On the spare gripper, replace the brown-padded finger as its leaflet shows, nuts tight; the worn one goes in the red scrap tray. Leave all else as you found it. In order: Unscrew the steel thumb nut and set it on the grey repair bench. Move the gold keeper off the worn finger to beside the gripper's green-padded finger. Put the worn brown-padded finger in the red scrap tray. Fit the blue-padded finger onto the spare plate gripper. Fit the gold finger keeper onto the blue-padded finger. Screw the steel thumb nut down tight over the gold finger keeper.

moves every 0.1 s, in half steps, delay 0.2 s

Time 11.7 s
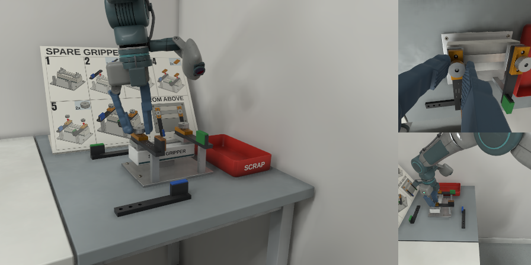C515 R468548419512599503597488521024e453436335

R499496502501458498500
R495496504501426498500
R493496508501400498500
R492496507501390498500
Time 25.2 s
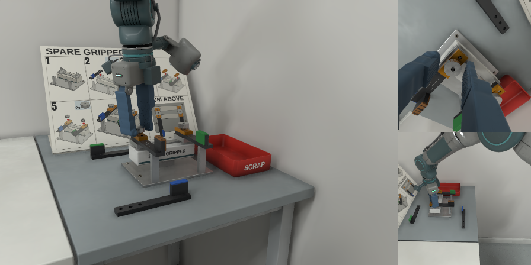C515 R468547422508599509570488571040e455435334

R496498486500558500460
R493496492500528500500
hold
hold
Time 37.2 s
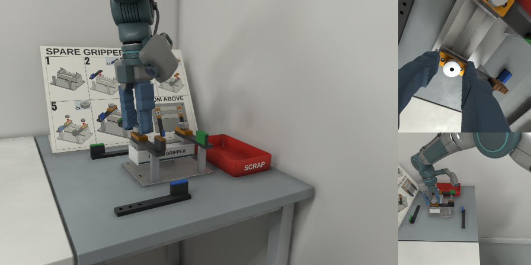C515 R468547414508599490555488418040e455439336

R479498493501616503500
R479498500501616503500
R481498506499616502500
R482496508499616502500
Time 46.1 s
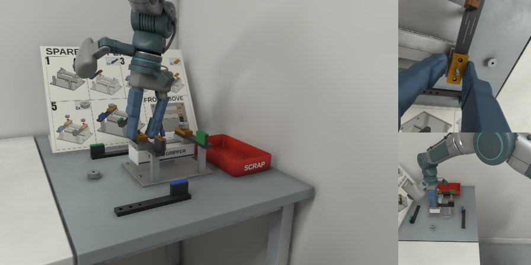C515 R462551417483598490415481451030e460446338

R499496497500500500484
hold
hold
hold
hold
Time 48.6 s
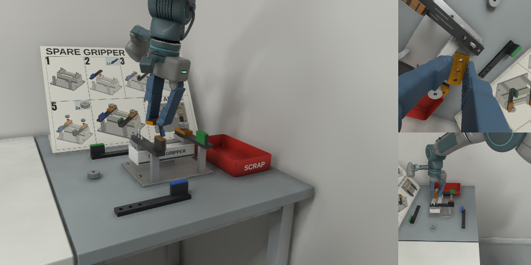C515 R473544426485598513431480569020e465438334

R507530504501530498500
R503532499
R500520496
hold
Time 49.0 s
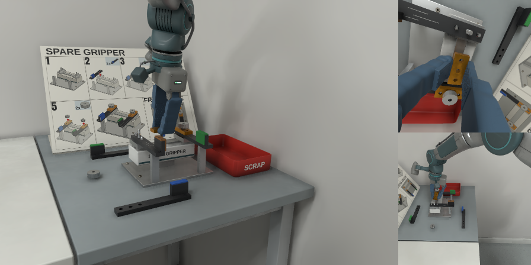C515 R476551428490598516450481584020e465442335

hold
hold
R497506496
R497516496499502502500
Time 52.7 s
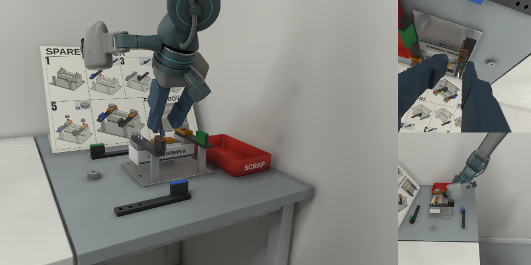C515 R476542398474586544414499449022e473411315

R502524496
R504510500
R503502499
hold
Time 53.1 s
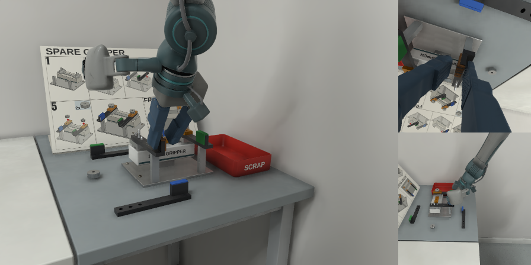C515 R477548399474586544414500449022e474415318

hold
R499496497501500498479
hold
hold
hold
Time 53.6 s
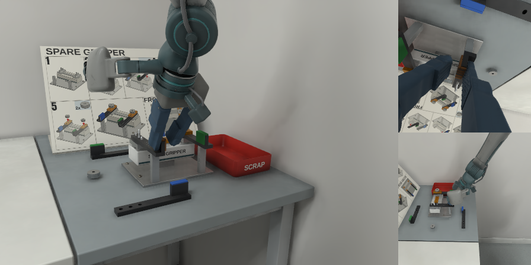C515 R477548399474586544414500449022e474415318

R499498497
hold
hold
hold
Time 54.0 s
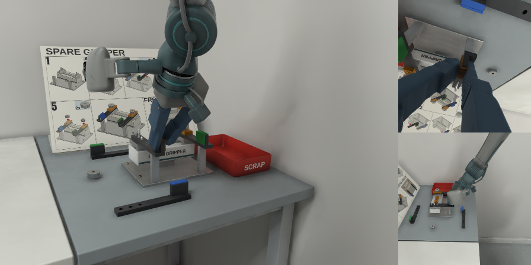C515 R477548399474586544414500449010e474415318

R499484497
R499470497
R499458497
R499456497
R504456500
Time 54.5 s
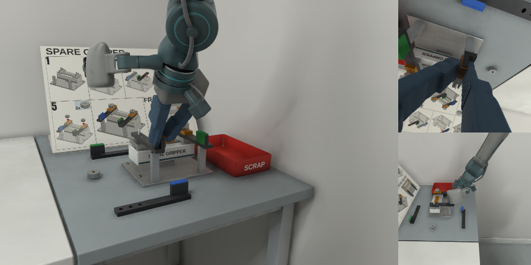C515 R477545399474586544414500449010e473412316

R512462507
R527470517
R542480528
R561492538
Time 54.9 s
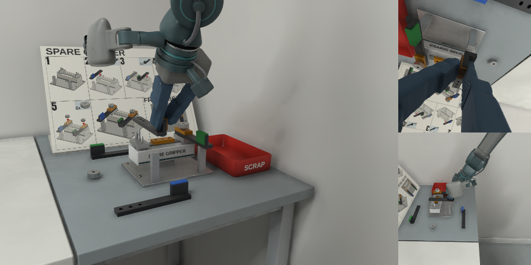C515 R479537400474586544414500449010e473409313

R573502547502498501500
R580506553
R586508556
R587508554
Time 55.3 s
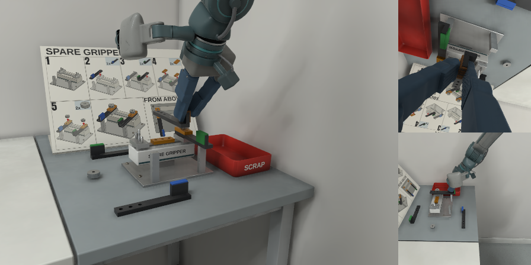C515 R493536409473586543414499448010e482418317

R583510552
R569516545
R552526533501500498500
R531536519
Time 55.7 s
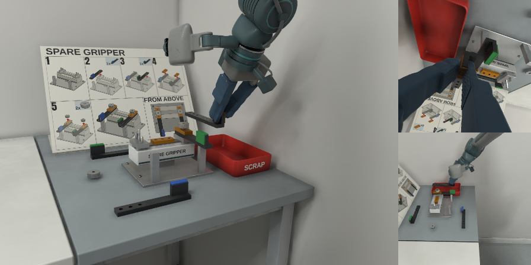C515 R511539421473586543414499448010e491434323

R514542508
R505540503
R501534498
R499518497
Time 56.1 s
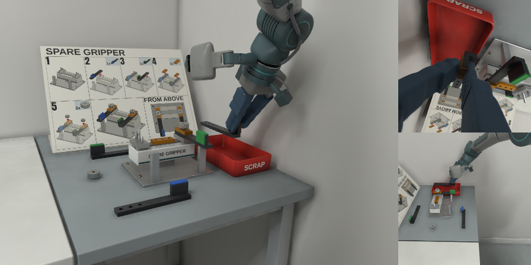C515 R517548426473586543415500448010e494445326

hold
hold
hold
hold
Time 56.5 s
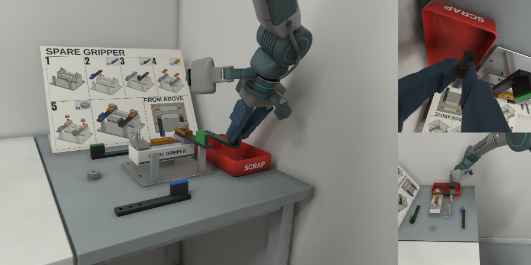C515 R518552426474586544414500448010e494447326

R497516496
R497536494
R498550492
R499548490
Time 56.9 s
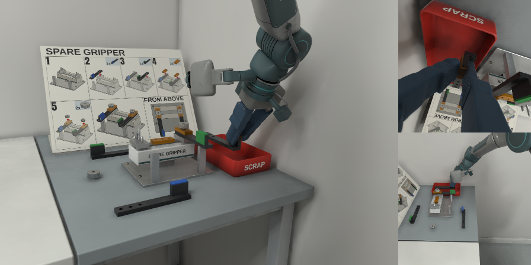C515 R517556426474586543414500448010e494450327

R499536493
R497522496
hold
R497500496502500501513
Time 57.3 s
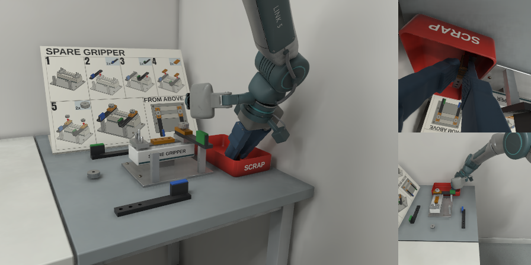C515 R517564425473586544414500448010e495455328

hold
hold
hold
hold
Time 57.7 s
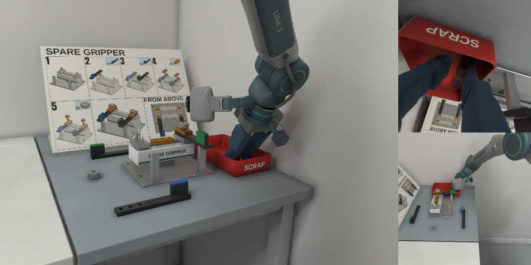C515 R517565425473586544414500448023e495456328

R499496497
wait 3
R496478495
R494460494
R496438495
R495428493500496500503
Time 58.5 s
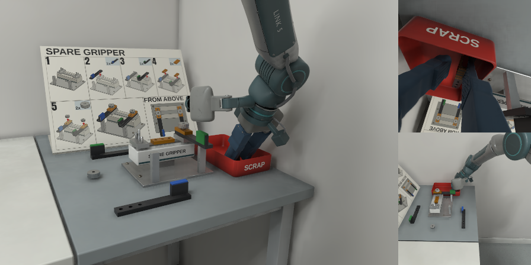C515 R517563425473586544414500448023e495452327

R490428485500486500500
R481438472498472499500
R466454454498452499500
R454466438500434500500
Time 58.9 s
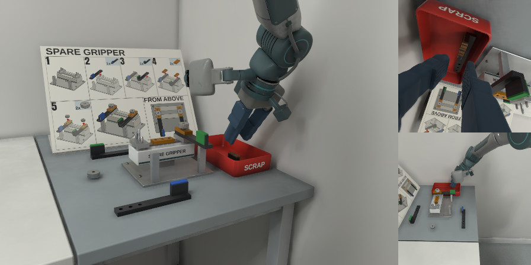C515 R515549423470586542418500442026e494442325

R449472427500422500500
R445476417500414500500
R443478416497412501500
R444480415497412501500
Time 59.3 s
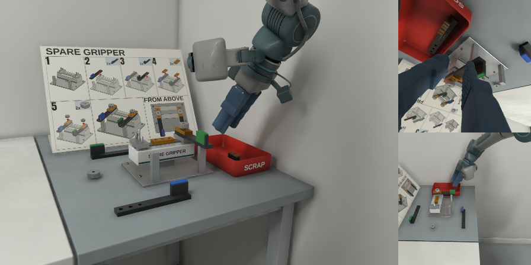C515 R506542409454586523456501410026e493438323

R447482418498414499500
R454488422498420499500
R460498435497432501500
R471512450497448501500
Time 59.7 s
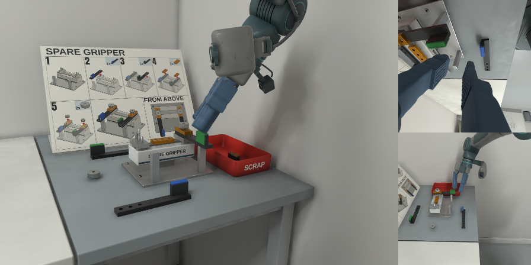C515 R495538392450586492518501402026e488435325

R481528464500466500500
R489540478500480500500
R494550490
R496554495
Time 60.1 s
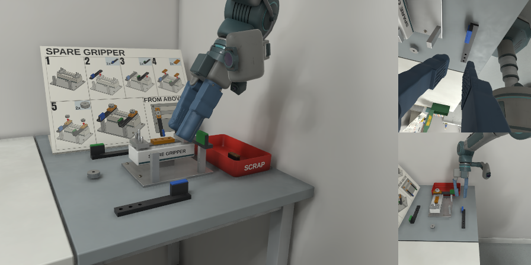C515 R490542383455586475549501413026e485437327

R497548496500500500500
R499538497
R499520497
hold
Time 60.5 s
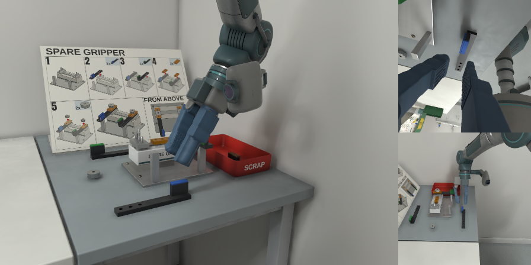C515 R489554383456586473552500414026e486444329

hold
hold
hold
R498516499500500500496
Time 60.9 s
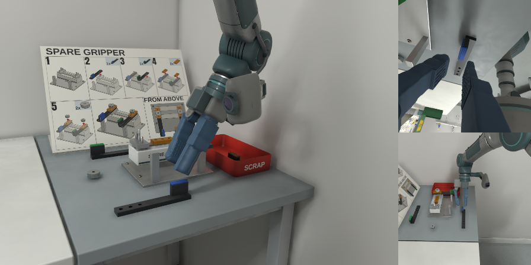C515 R489555383456586474551500414026e486444329

R496534498
R496540498
R498534499
R497522501
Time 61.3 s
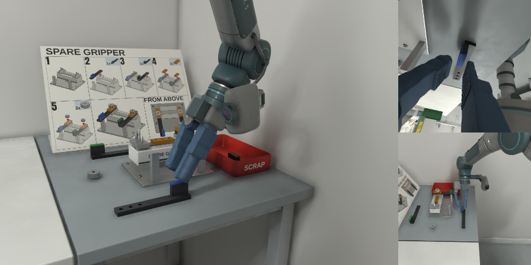C515 R489562383456585473552500414022e486449331

R495510502
R497502501
hold
hold
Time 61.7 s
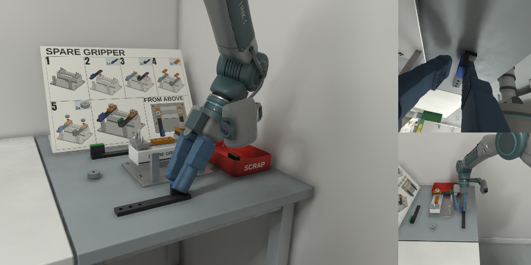C515 R488565384456586473552500414022e486452332

R499496497501500498478
hold
R497496496500500500500
hold
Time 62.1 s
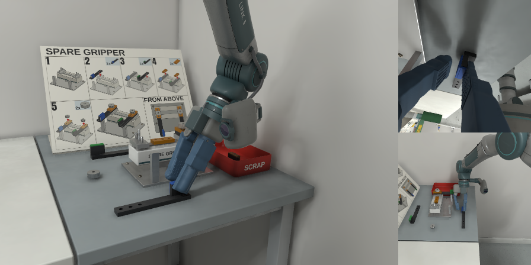C515 R489565384456586474552500414022e486452332

hold
hold
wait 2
R498476499500502500500
R496454500500508500500
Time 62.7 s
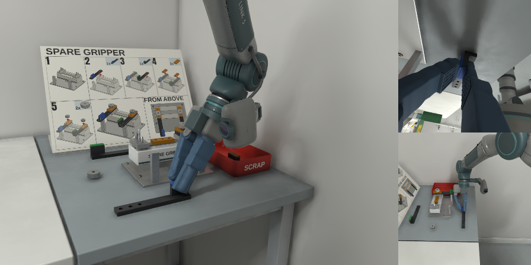C515 R489565384456586473551500414010e486452332

R489440508500530500500
R481442515500556500500
R478442524500574500500
R475444525501582503500
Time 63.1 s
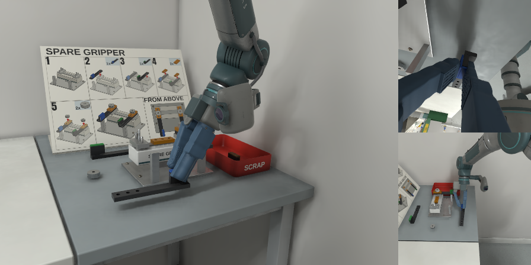C515 R487557385453586481537500407010e486441328

R476446528501584503500
R477446526500584500500
R477446526500584500500
R479448525502582501500
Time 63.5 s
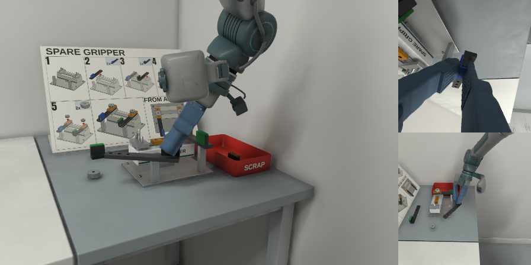C515 R482546391450586512477500403010e483423320

R483454523502576501500
R485464519500568500500
R489484512500548500500
R493506505500528500500
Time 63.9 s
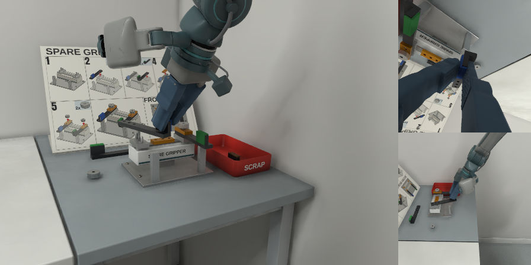C515 R478536397466586538426500433010e474409313

R497520501502512501500
R498524499
R499514497
R499502497500500500500
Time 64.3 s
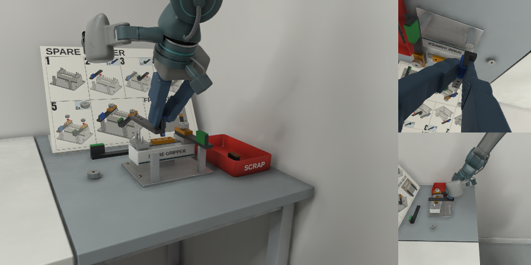C515 R477538399474586544414500449010e473410314

hold
R497496496
R497498496
R499502497
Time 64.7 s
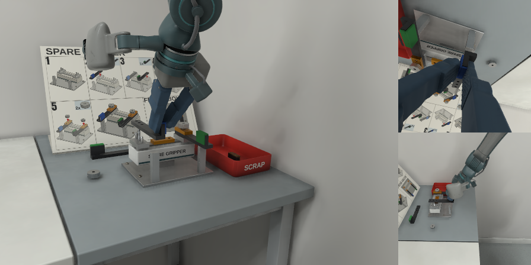C515 R477540399474586544414500449010e473410314

R500508496
R500508496
R499506497
R499502497
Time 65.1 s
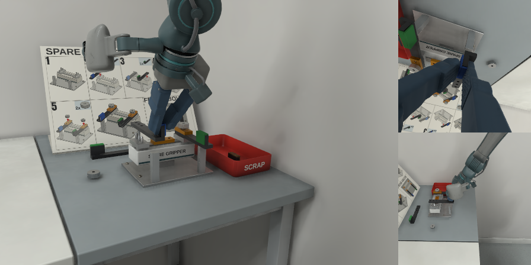C515 R477541399474586543414500449010e473411315

hold
hold
R499506497
R499514497
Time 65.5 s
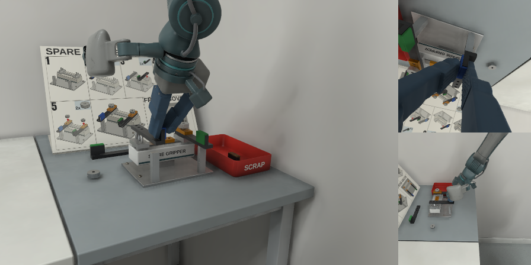C515 R477542399474586544414500449010e473411315

R499518497
R499518497
R499516497
R499510497
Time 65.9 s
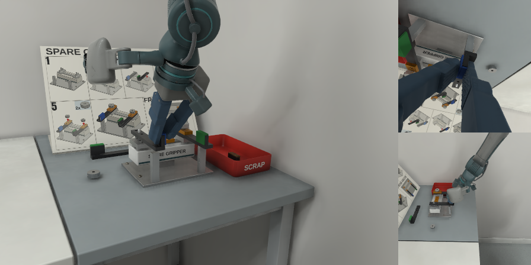C515 R477546399474586544414500449010e474414317

R497504496
R497500496500500500513
hold
R499498497
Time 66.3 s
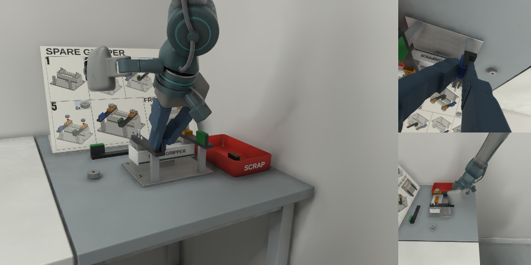C515 R477548399474586544414500449010e474415318

hold
hold
hold
R496480495
R494464494500500500506
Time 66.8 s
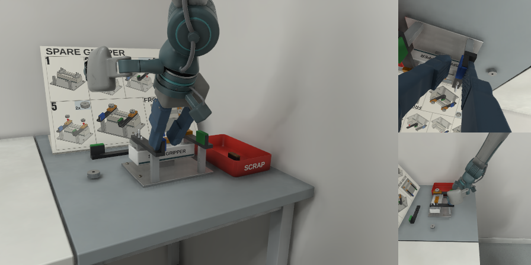C515 R477548399474586543414500449023e474415318

R496452500497506501500
R498454508495516504500
R499472522489532508500
R498492533485546510500
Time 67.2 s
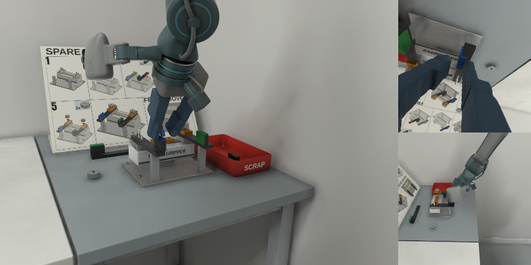C515 R476541399475587543413498452029e472410315

R496504537482554513500
R498504538482556513500
R498504538482556513500
R499506536482556513500
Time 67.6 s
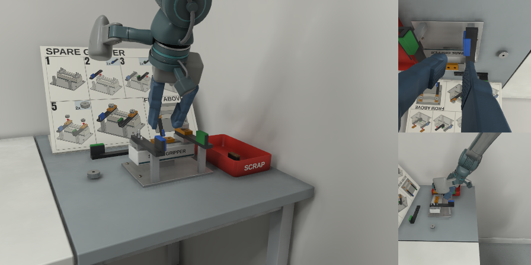C515 R476540406482590540402487485029e468413318

R498506538482556513500
R498504538482558513500
R497504535482558513500
R497506535483556514500
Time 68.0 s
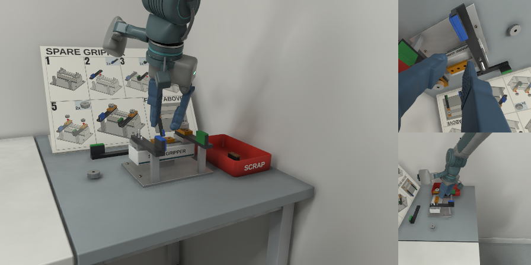C515 R476542415488594532406479528029e466420324

R496506537483556514500
R496506537482556513500
R496508532483552511500
R496510528485544510500
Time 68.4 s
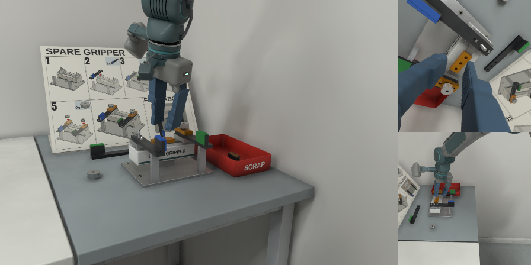C515 R476543423491597523429478566029e464431331

R497506514493526505500
R499500502499510502500
hold
hold
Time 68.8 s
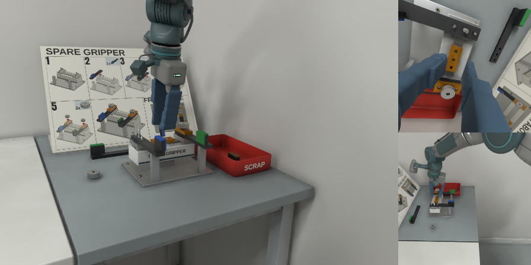C515 R475546429491598516450482585029e464439334

R499514497
R499532497
R500540496
R500534496
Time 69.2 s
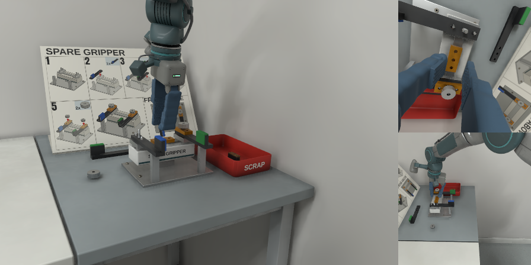C515 R475548428490598516450481585029e464441335

R501522494
R502512492
hold
hold
